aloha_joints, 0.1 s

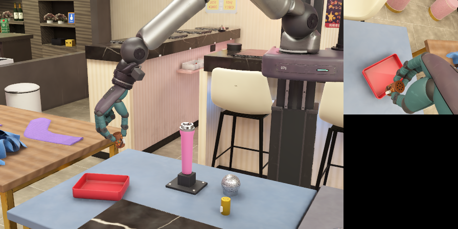R joints 38 65 -7 63 4 29 7, 550 -438 170, -16 18 -97, 62 -75 -24, 16, tips 15 30 123, 24 61 125, 5 60 124, -10 43 56, -22 41 51. Torso joints 828. Base. Camera 1532 87 548, -90 -33 -28, -34 94 0
[0.672, 1.129, -0.120, 1.103, 0.062, 0.513, 0.127, 0.17, 0.015, 0.030, 0.123, 0.024, 0.061, 0.125, 0.005, 0.060, 0.124, -0.010, 0.043, 0.056, -0.022, 0.041, 0.051, 0.828, 0.000, 0.000, 0.000]

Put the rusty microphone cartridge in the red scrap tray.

[0.443, 1.350, -0.497, 1.022, 0.154, 0.352, 0.685, 0.01, 0.017, 0.049, 0.117, 0.022, 0.050, 0.121, 0.006, 0.052, 0.121, -0.010, 0.044, 0.056, -0.021, 0.041, 0.051, 0.828, 0.000, 0.000, 0.000]
